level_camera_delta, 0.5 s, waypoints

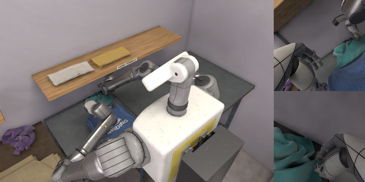R -236 1109 1185, 6 99 -11, -48 13 87, 0, tips 18 47 131, 25 62 134, 7 60 133, -11 61 131. L -272 981 876, -16 97 20, 61 26 -75, 43, tips 14 -21 134, 25 -81 135, 6 -80 135, -11 -81 132. Base. Camera 1139, 0 67 74, 100 0 0

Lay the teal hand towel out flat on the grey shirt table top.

R502501495505500503500t500512495i499490496m500498500r500499500 L500500500500500500501t500500500i500500500m500500500r500500500 B500500500
